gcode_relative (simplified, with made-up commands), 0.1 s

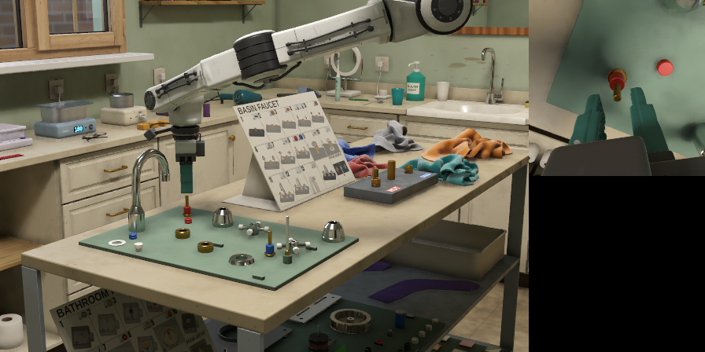R 922 -90 85, 0 0 -100, -36 93 0, 27. Base. Camera 234 1588 529, 27 -94 -23, -96 -28 0

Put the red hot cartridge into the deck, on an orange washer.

G91 G1 X-0.6 Y0.0 Z-6.5
